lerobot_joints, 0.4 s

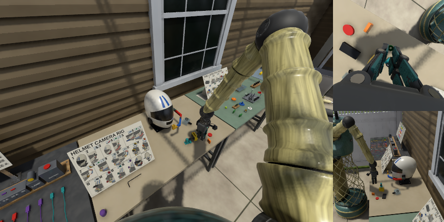R joints 125 26 -1 108 -48 -21 -8, 653 -420 937, -1 -2 -100, -52 85 -1, 12. Torso joints 826. Base. Head -15 40. Camera 132 -23 1684, 74 -19 -64, -26 -97 0
{"j1.pos": 125.1, "j2.pos": 26.4, "j3.pos": -1.3, "j4.pos": 107.7, "j5.pos": -47.6, "j6.pos": -20.7, "j7.pos": -8.4, "grip.pos": 11, "t1.pos": 825.9, "forward.pos": 0.0, "left.pos": 0.0, "turn_left.pos": 0.0, "pan.pos": -14.8, "tilt.pos": 40.1}

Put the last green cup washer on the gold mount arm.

{"j1.pos": 127.3, "j2.pos": 19.0, "j3.pos": -0.2, "j4.pos": 101.8, "j5.pos": -28.5, "j6.pos": -27.5, "j7.pos": 16.0, "grip.pos": 8, "t1.pos": 826.7, "forward.pos": -0.1, "left.pos": 0.0, "turn_left.pos": 0.0, "pan.pos": -14.7, "tilt.pos": 40.1}
